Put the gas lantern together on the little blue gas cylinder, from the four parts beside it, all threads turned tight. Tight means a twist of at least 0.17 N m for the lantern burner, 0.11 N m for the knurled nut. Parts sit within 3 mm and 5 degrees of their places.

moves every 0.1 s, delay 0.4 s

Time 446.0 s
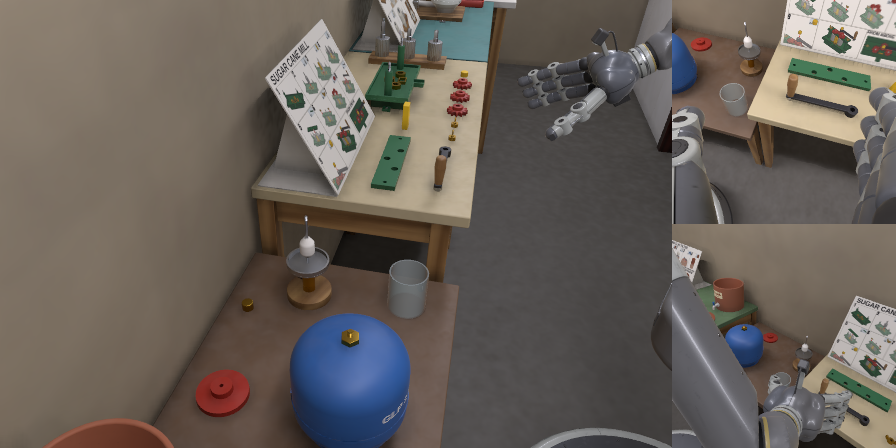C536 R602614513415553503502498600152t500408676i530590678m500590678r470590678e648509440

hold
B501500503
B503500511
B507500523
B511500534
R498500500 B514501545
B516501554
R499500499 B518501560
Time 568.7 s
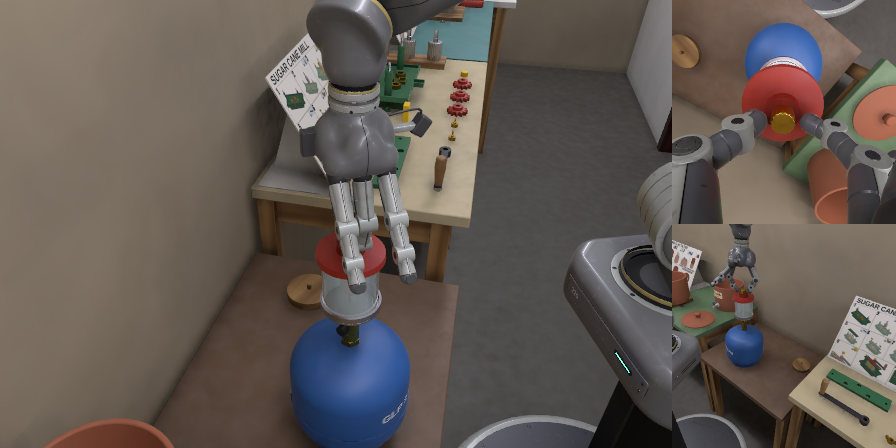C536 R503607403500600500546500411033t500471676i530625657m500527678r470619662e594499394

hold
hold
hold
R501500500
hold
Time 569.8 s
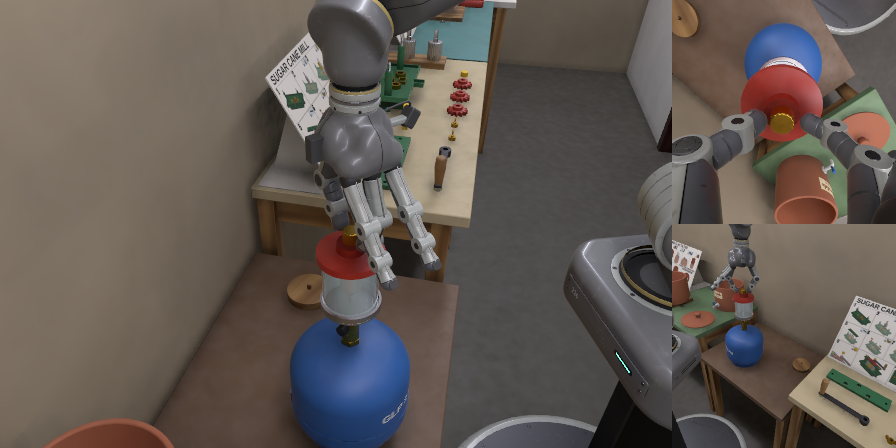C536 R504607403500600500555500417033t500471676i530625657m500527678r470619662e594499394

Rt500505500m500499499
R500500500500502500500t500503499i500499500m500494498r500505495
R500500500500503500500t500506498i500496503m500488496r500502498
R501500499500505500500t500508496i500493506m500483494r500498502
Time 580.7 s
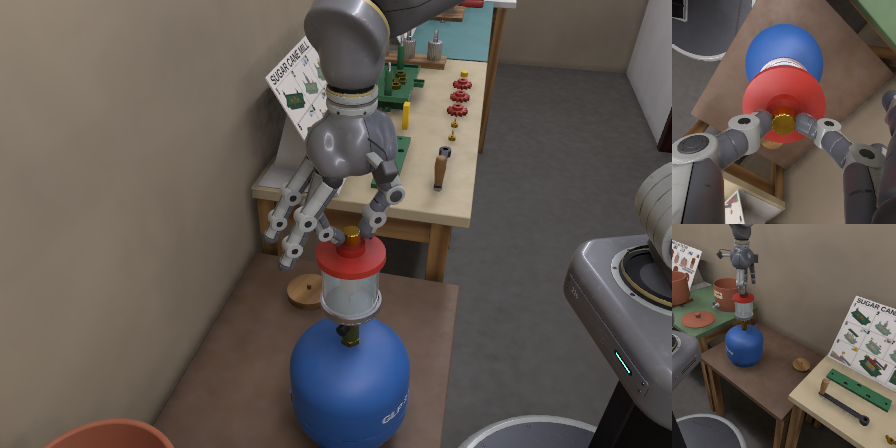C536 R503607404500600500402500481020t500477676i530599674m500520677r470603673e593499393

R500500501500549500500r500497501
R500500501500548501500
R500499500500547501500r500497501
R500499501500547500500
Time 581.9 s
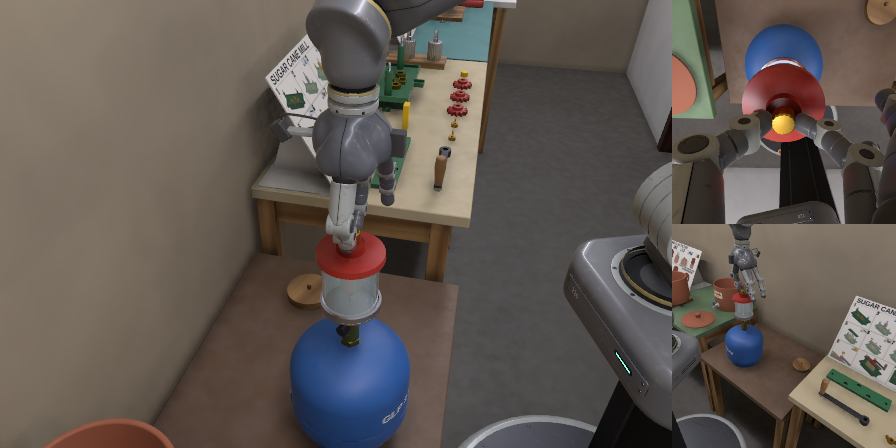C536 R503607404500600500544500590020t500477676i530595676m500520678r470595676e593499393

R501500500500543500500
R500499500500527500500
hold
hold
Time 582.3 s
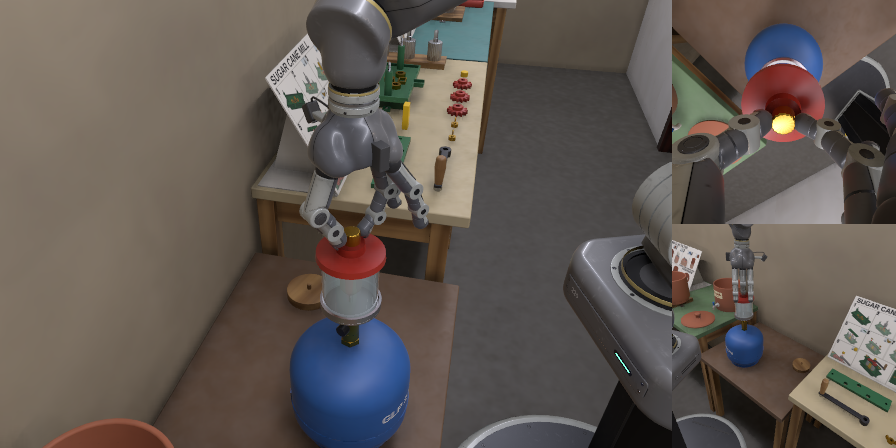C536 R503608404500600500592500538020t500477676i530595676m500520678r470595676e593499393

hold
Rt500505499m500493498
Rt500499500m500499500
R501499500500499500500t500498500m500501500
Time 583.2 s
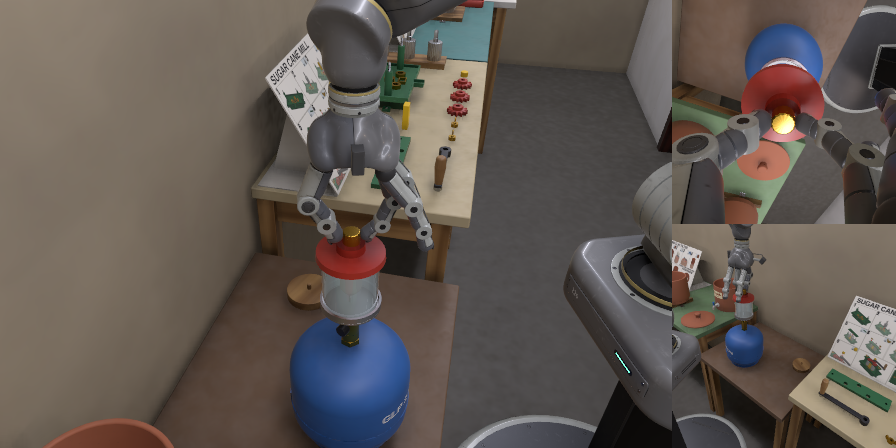C536 R504607404500600500600500508024t500475676i530595676m500521678r470595676e594499393

R500500501500453500500t500500499i500516489r500518488
R499500501500452500500i500514490r500512491
R499500500500453500500r500508494
R500500500500453500500i500506495r500504496
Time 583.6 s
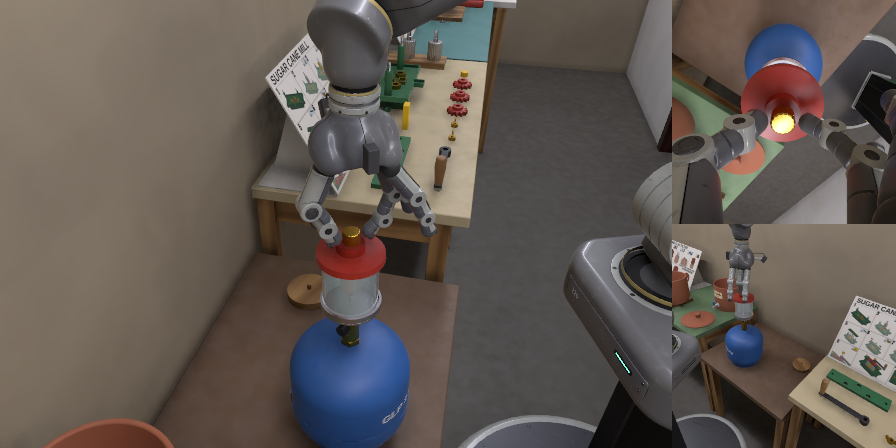C536 R504607404500600500587500549032t500471676i530606670m500526678r470607670e594499393

R500500500500452500500r500502498
R500500500500452500500i500502498r500503498
R499500500500453500500i500504496r500503497
R499500500500453500500r500503497
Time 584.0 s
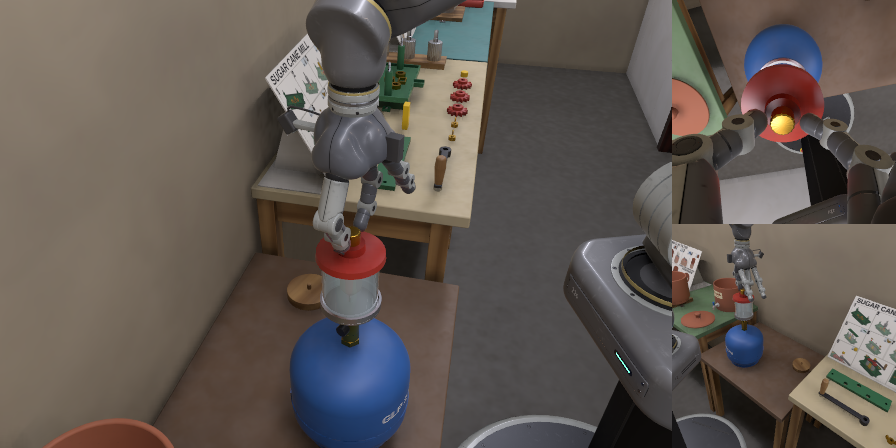C536 R503607404500600500532500595032t500471676i530623659m500526678r470624658e593499393

R500500500500452500500
R500500500500452500500i500504496
R500499500500453500500
R500499500500453500500
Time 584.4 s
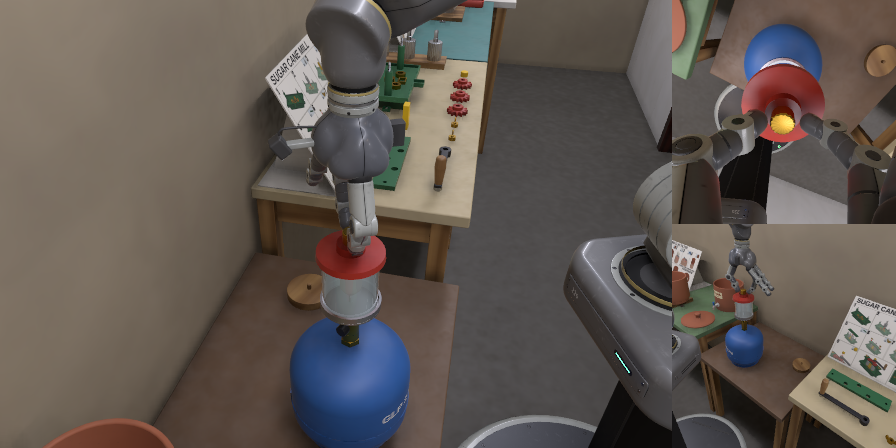C536 R503607404500600500461500592032t500471676i530622659m500526678r470624658e593499393

R500500499500453500500
R500500499500453500500
R500500500500452500500
R500500500500452500500
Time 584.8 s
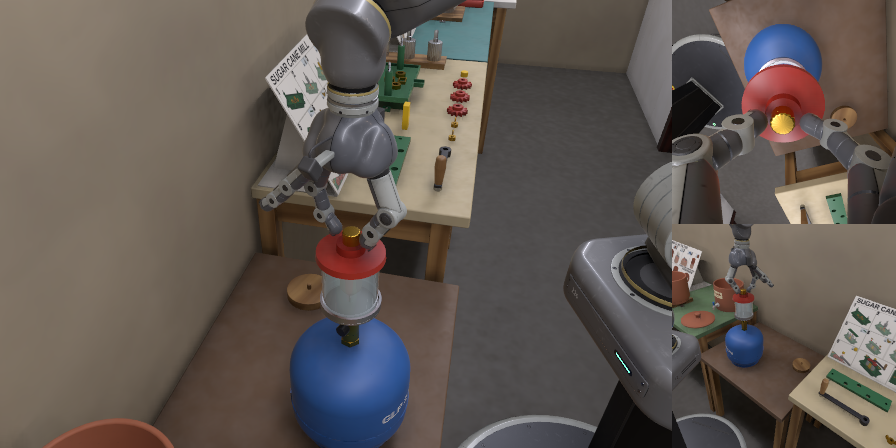C536 R503607404500600500409500542032t500471676i530622659m500526678r470625657e593499393

R500500499500453500500
R500500499500453500500
R500500500501453500500
R500500500501453500500
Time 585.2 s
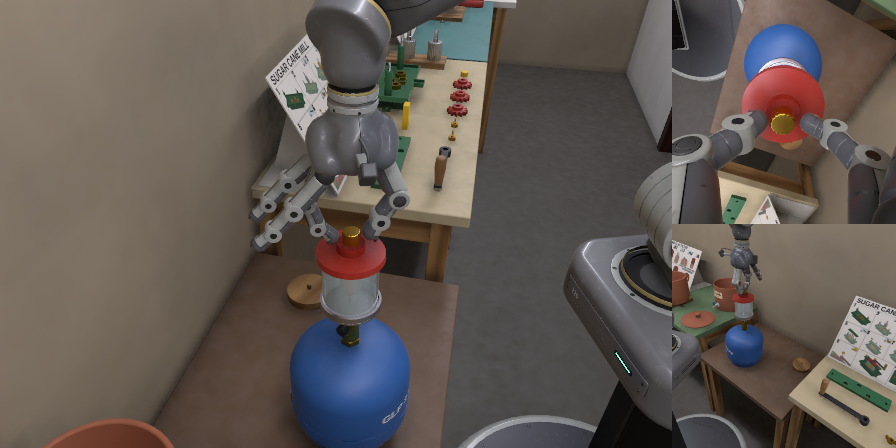C536 R503607404500600500405500470032t500471676i530622659m500526678r470625657e593499393

R501500500500452500500
R501500500500452499500
R501500500500453500500
R500500500500453500500
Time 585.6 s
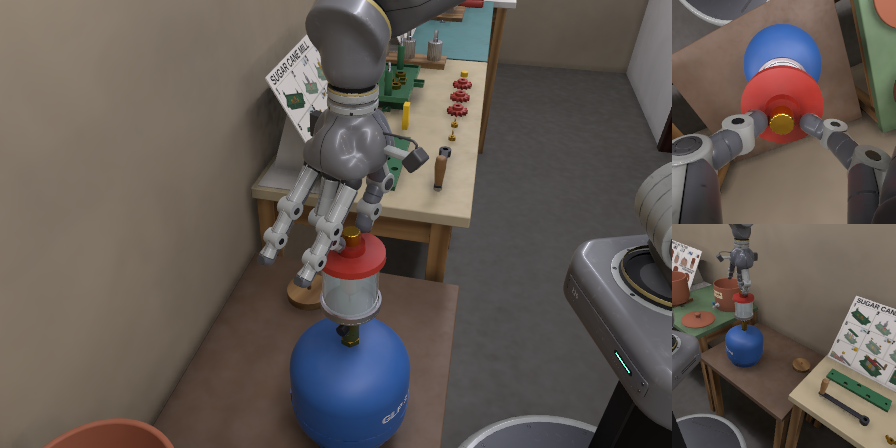C536 R503607403500600500449500414032t500471676i530622659m500526678r470625657e593499393

R500500500500453500500
R500500500500467500500
R500500500500487500500
hold
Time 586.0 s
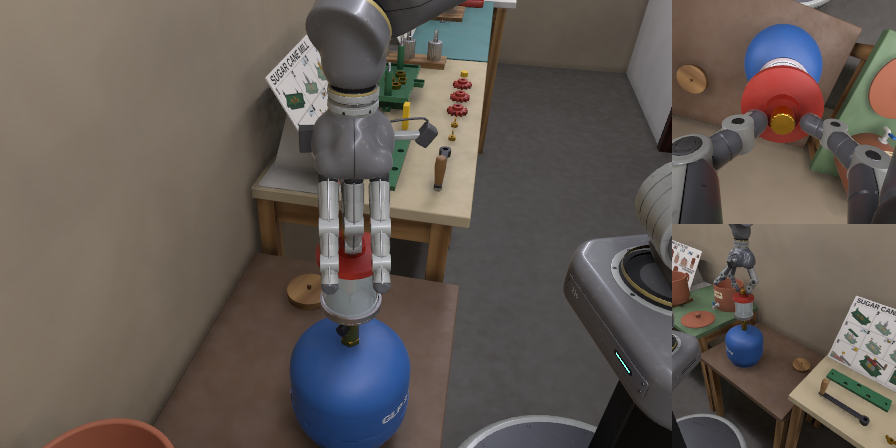C536 R503607403500600500520500402032t500471676i530622659m500526678r470625657e594499394

hold
Rt500501500i500503497m500498500
Rt500504500m500495500
R500501500500501500500
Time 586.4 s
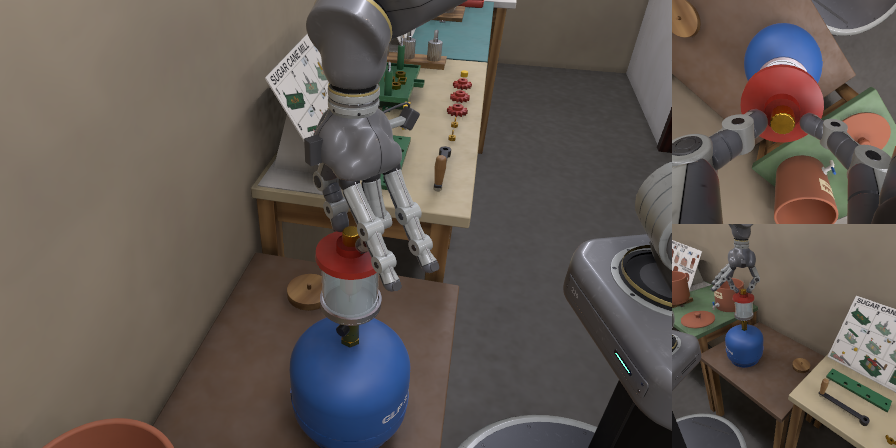C536 R503607403500600500556500417032t500471676i530622659m500526678r470625657e594499394

Rt500504500m500495500
R500500500500501500500t500504500m500495500
R501500500500502500500t500499500m500495500
R501500500500503500500t500501500i500503497m500497499
R500500500500505500500t500505499i500501499m500492497r500496504
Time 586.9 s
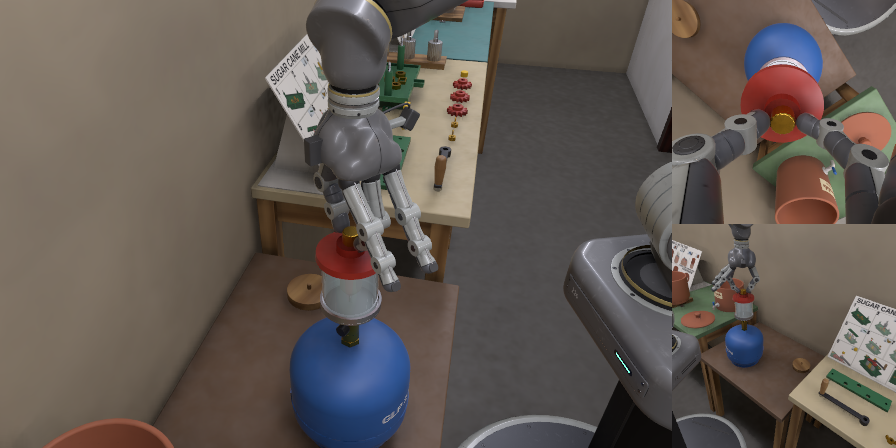C536 R503608403500600500555500416024t500475676i530621660m500522678r470625657e593499394

R500500500500514500500t500510497i500497503m500488495r500493506
R500500500500524500500i500494505m500487495r500493506
R500499500500535500500t500510497i500492506m500486495r500492506
R499499500500543500500i500492506r500492506
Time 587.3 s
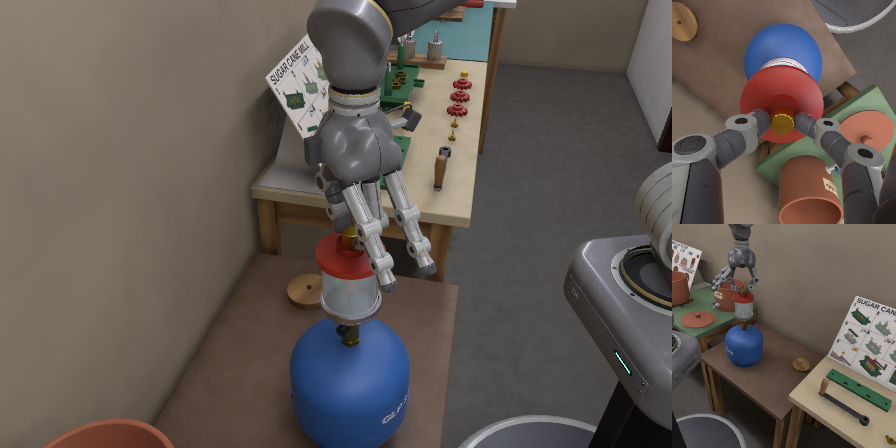C536 R503608403500600500551500414022t500475676i530620661m500519678r470624657e593499394

R499500500500547500500i500494504r500492506
R500499500500548500500i500496503r500492505
R500499500500549500500i500497502r500492505
R500500500500549500500i500497502r500492504
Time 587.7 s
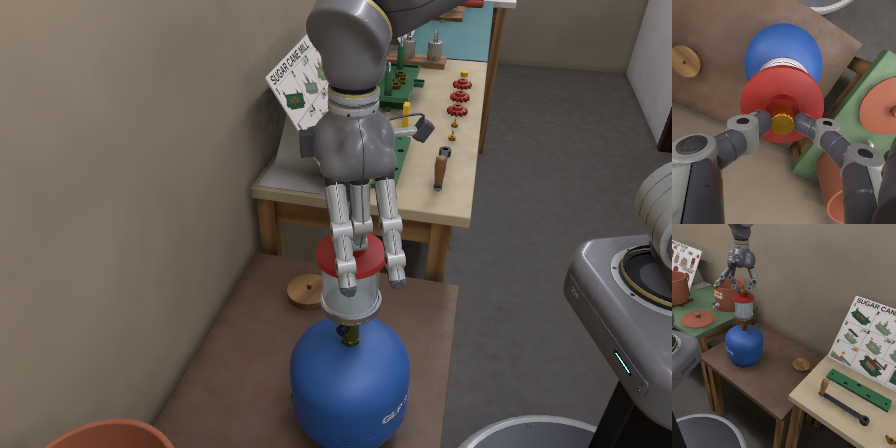C536 R503608403500600500502500400020t500476676i530612667m500519678r470615665e593499394

R500499501500549500500i500499500r500492504
R500499501500549500500i500499500r500493504
R500500500500549500500i500498501r500493503
R500499500500549500500i500494503
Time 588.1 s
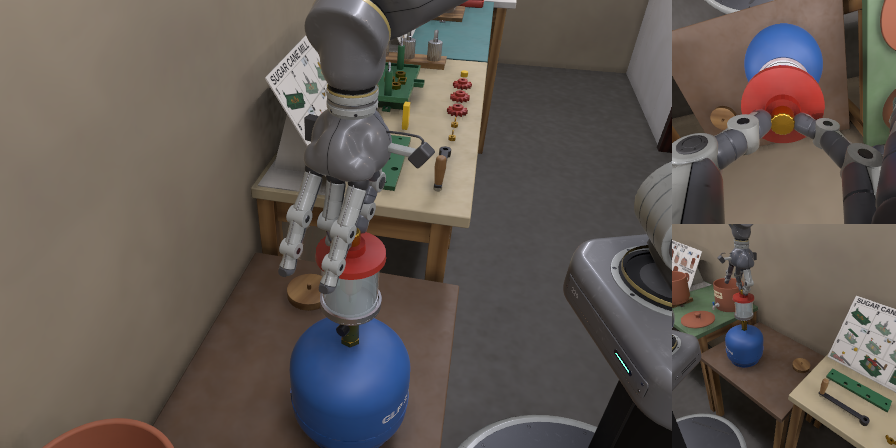C536 R503608403500600500434500425020t500476676i530608670m500519678r470605672e593499393

R500499500500549500500
R500500500500549501500
R500499500500549501500i500495502
R500499500500549500500
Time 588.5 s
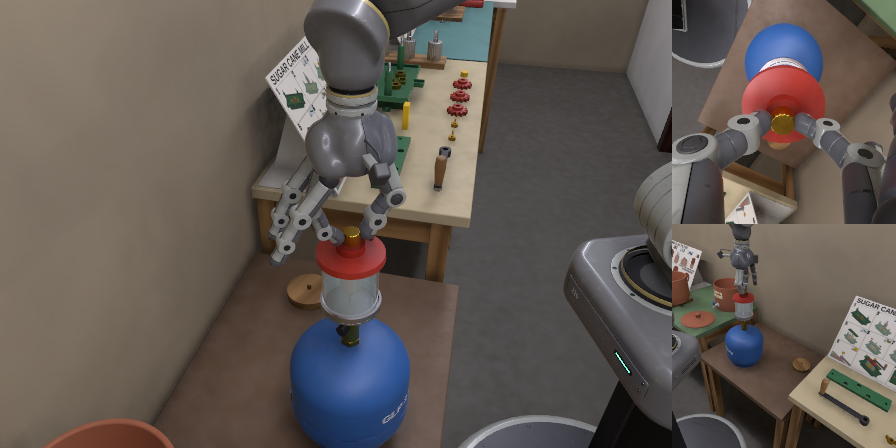C536 R503608404500600500400500491020t500476676i530604672m500519678r470595676e593499393

R500500500500549500500i500495502
R501499500500548500500
R501499500500547500500
R500500500500547500500
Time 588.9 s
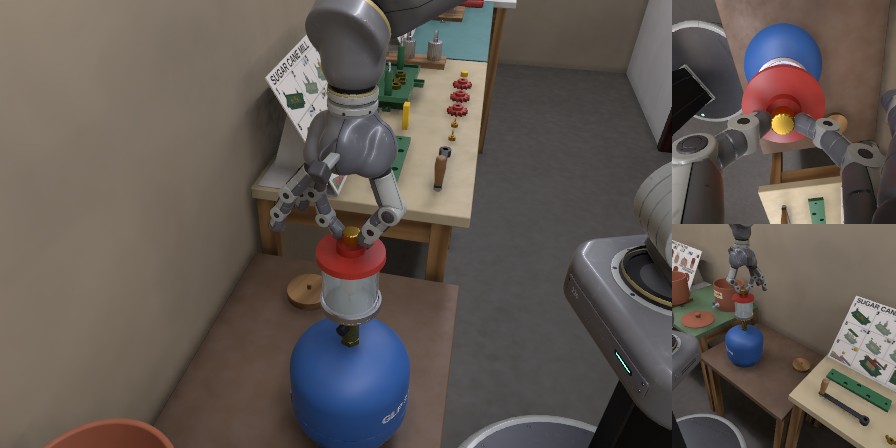C536 R503608404500600500421500562020t500476676i530598675m500519678r470595676e593499393

R500499500500547500500
R501499500500547501500
R501499500500547501500
R500499500500546500500
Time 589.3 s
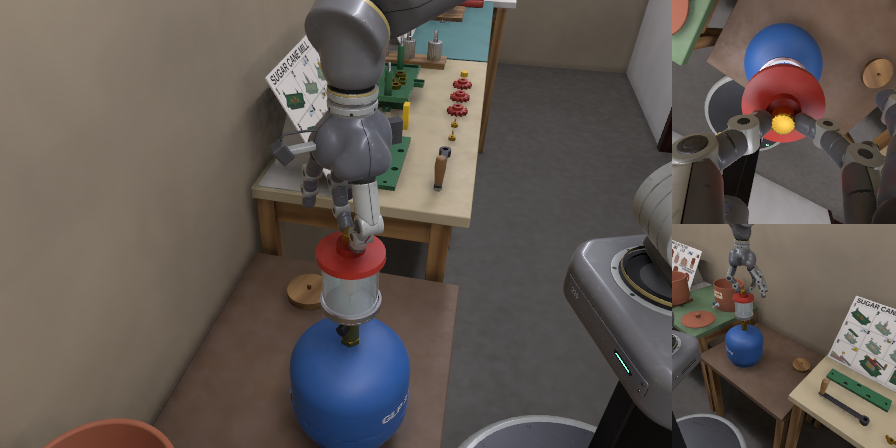C536 R503608404500600500483500599020t500476676i530595676m500519678r470595676e593499393

R500499500500546500500
R500499500500547500500
R500499500500547500500
R500499500500547500500
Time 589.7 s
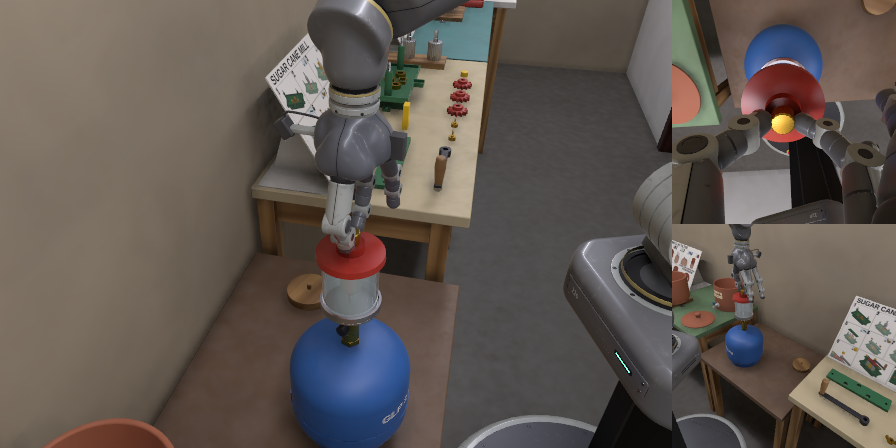C536 R503608404500600500552500586020t500476676i530595676m500519678r470595676e593499393

R500499500500543500500
R500499500500526500500
R500499500500509500500
hold
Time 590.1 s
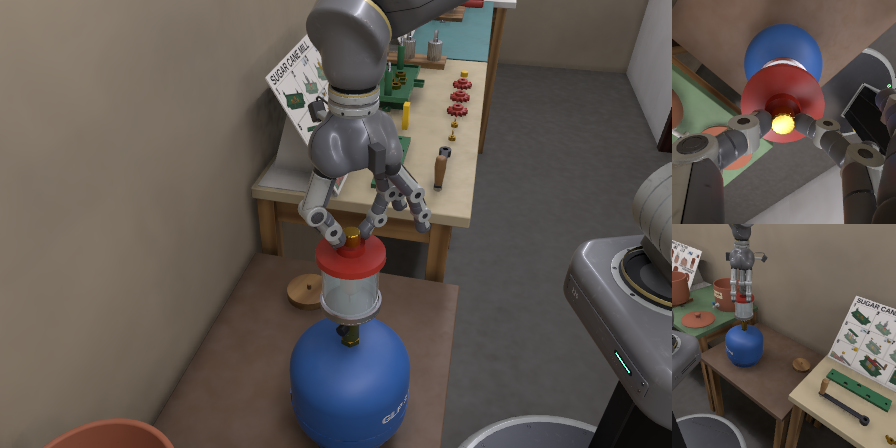C536 R503608404500600500595500530020t500476676i530595676m500519678r470595676e593499392

hold
hold
hold
hold
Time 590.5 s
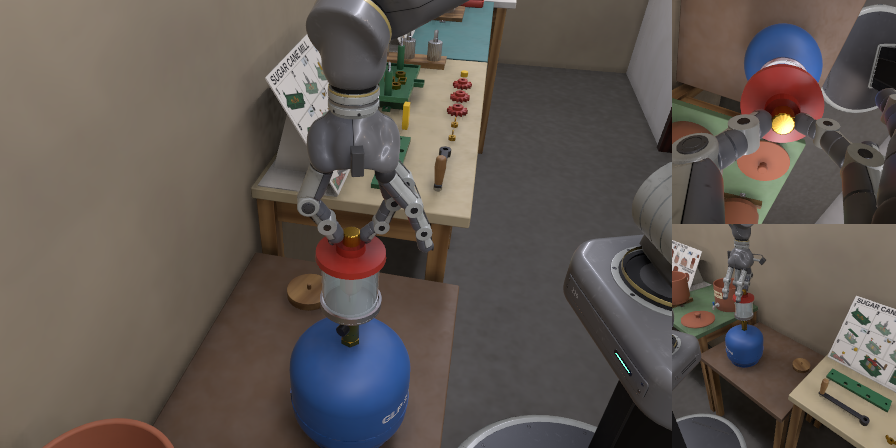C536 R504608404500600500600500507020t500476676i530595676m500519678r470595676e593499392

hold
R500498500
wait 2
Rt500507497m500489496
Rt500502499m500496499
R500499500500499500500t500499500m500501500
R500499500500497500500t500498500m500502500
R500499500500488500500t500497500m500503500
R501499501500476500500t500496500m500504500
R501500501500465500500t500496500i500514493m500505500r500514493
R500501501500457500500t500498500i500520489r500517491
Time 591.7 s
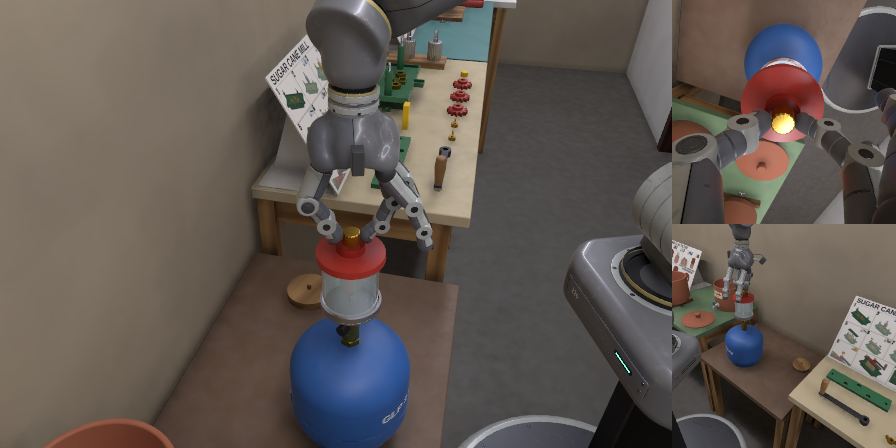C536 R503607404500600500600500509023t500475676i530595676m500521679r470595676e593499392

R499500500500453500500i500519488r500517490
R499500500500452500500i500514489r500516489
R500500500500453500500i500511492r500513490
R500500500500453500500i500508494r500509493
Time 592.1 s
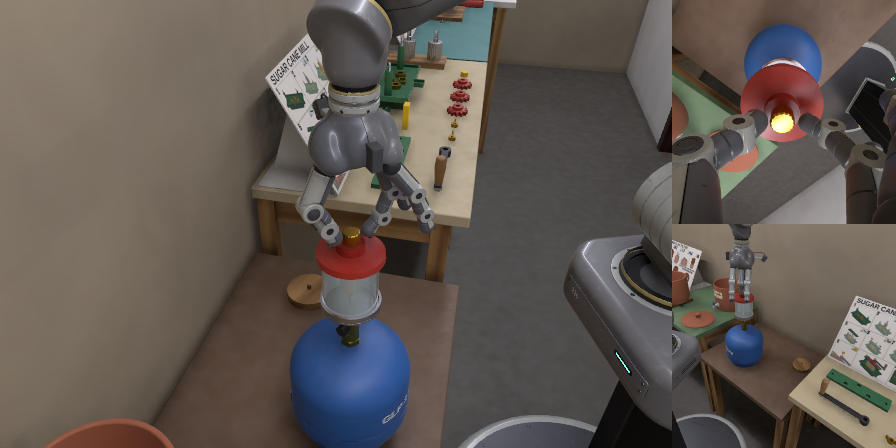C536 R504607404500600500583500556032t500471676i530607670m500526679r470606671e593499393

R500500500500462500500
R500500500500481500500r500502498
hold
Rr500501499
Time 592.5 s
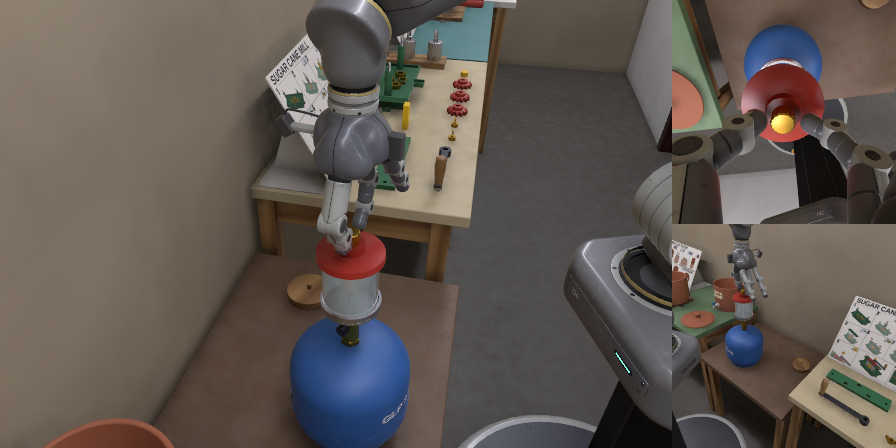C536 R503607404500600500524500597033t500471676i530623658m500527679r470623659e593499393

Rr500504497
hold
Rr500501498
hold
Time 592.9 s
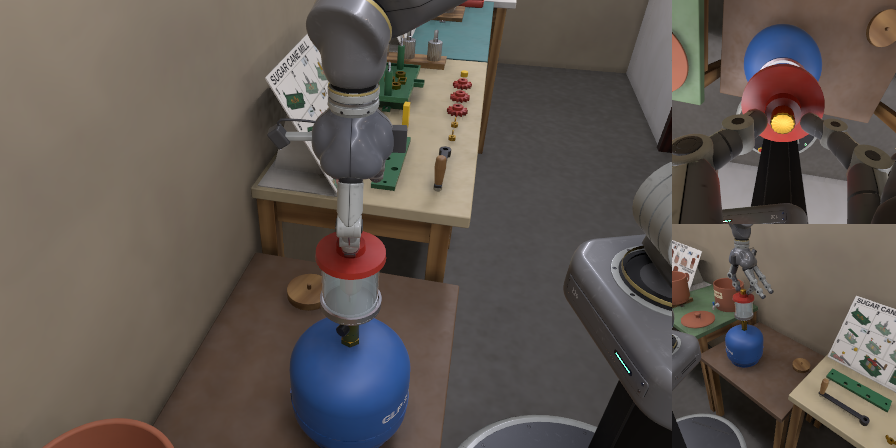C536 R503607404500600500508500600033t500471676i530624657m500527679r470622660e593499393

R500501500
Rr500501500
Rr500500501
Rr500500501
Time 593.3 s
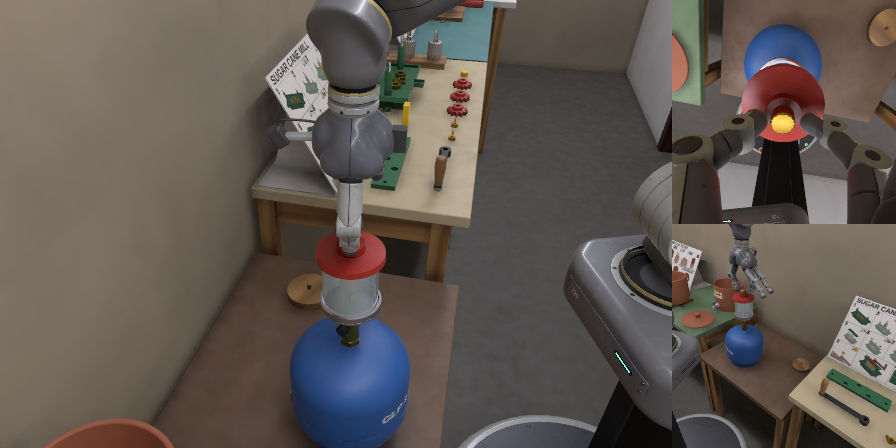C536 R503607404500600500508500600033t500471676i530624657m500527679r470624657e593499393

Rt500504500m500495499
Rt500505500m500494499
R500499501t500505500m500494500
R500499501500501500500t500505500m500495500
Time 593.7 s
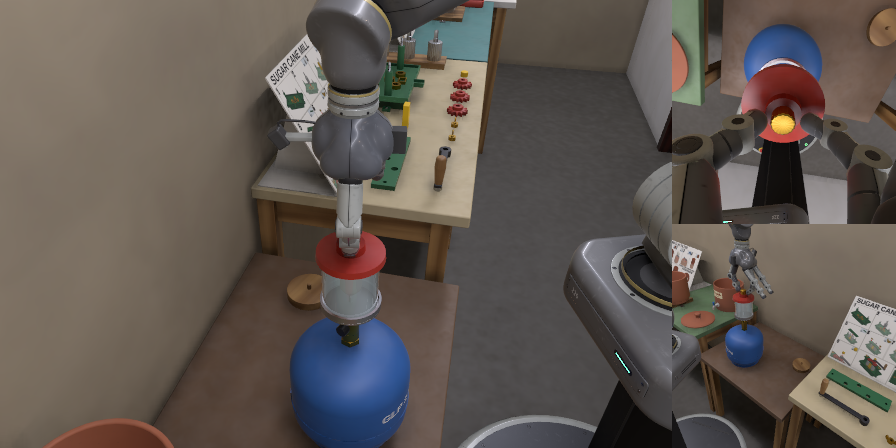C536 R503608404500600500508500600033t500471676i530624657m500527679r470625657e593499393

Rt500501500m500495500
R500500500500501500500m500499500
R500500500500502500500t500505498m500494498r500501499
R500500500500503500500t500509497i500496504m500489496r500497502
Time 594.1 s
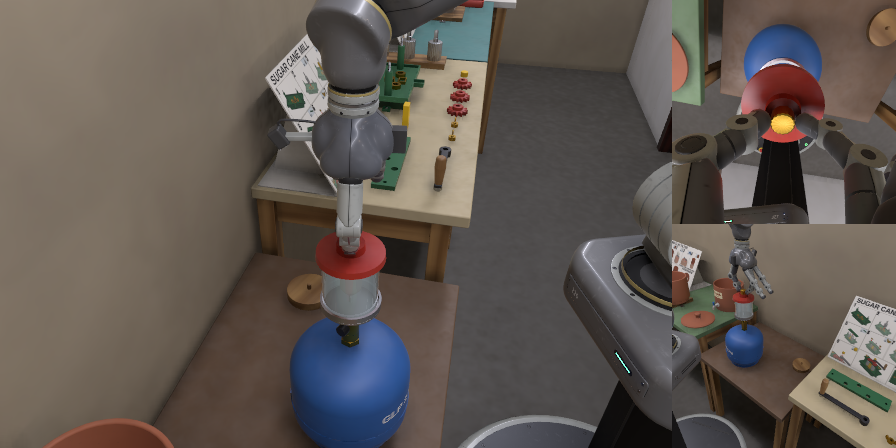C536 R503607404500600500509500600023t500475676i530624657m500521678r470623658e593499393

R501500500500505500500t500511496i500491507m500485494r500493506
R501500500499513500500i500491507r500491507
R500500500499522500500t500511497i500492506r500493505
R500499500500530500500i500492505r500494504
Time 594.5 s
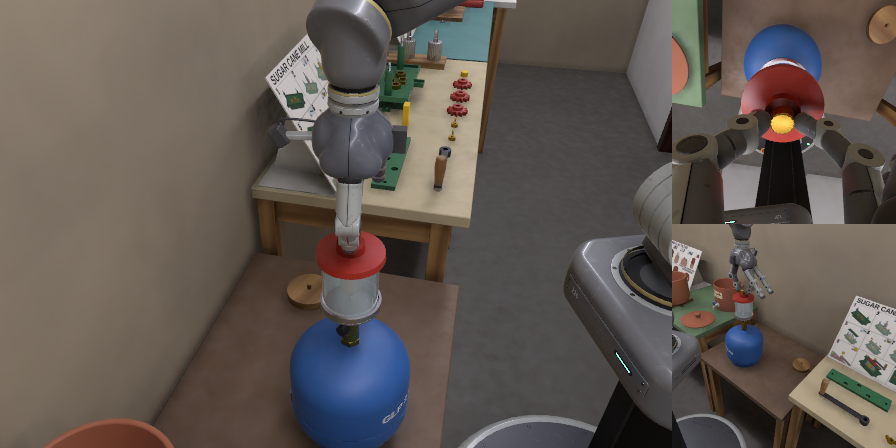C536 R503608404500600500512500599021t500475676i530624658m500520678r470621660e593499393

R501499500500534500500i500492505r500494504
R501500500500535500500i500492505r500494504
R500500500500534500500i500492505r500494503
R500500500500522500500i500492505
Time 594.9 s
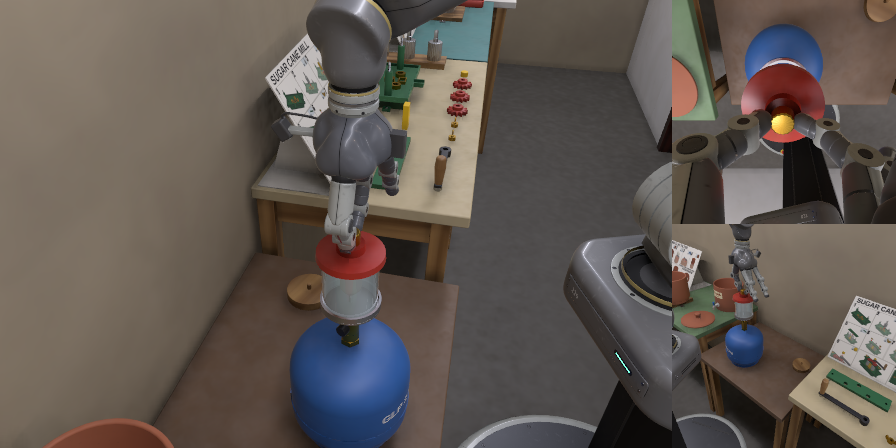C536 R503608404500600500542500591020t500476676i530612667m500519678r470611668e593499393

R500500500500508500500i500492504r500497502
Rr500495503
Ri500496502
Rt500512496m500483494r500499500
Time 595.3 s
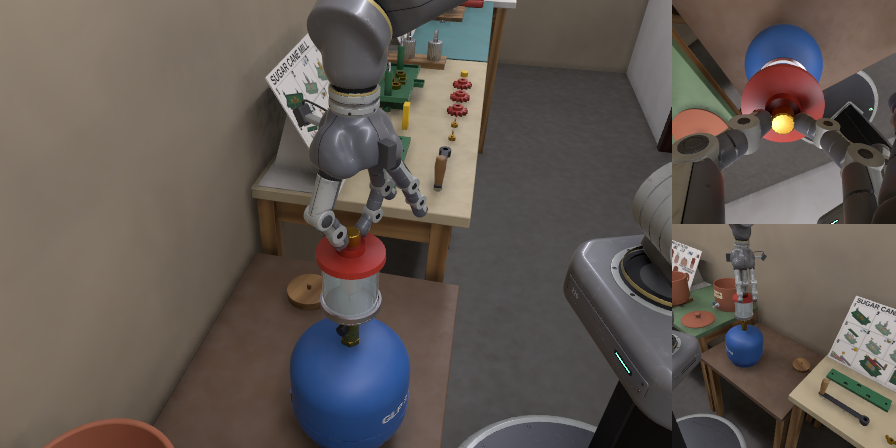C536 R503608404500600500578500563020t500477676i530603673m500519678r470603672e593499393

Rt500519492i500501500m500472487
R500499500500501500500t500524490i500500499m500466483r500500499
Ri500499500r500498501
R501499500500502500500t500524490m500465483r500496502
R501499501500505500500i500499501r500496502
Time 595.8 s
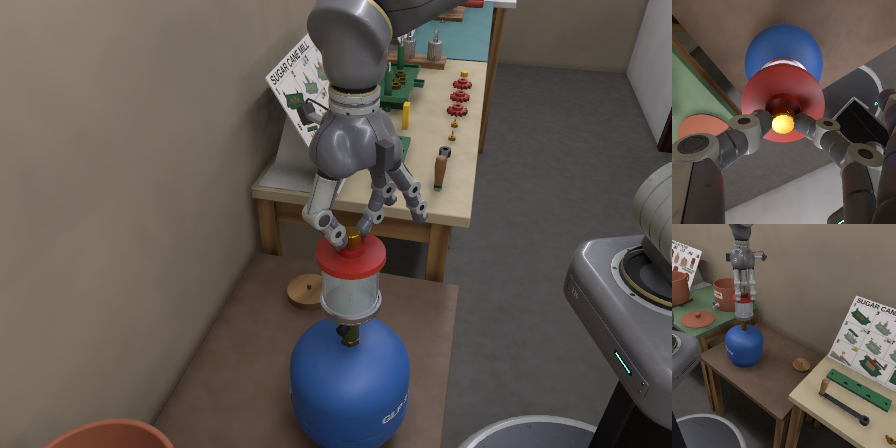C536 R503608404500600500578500562019t500477676i530597676m500519678r470600674e593499393

R500499501500509500500
R500499500500514500500
R501499500500518500500
R501499501500520500500
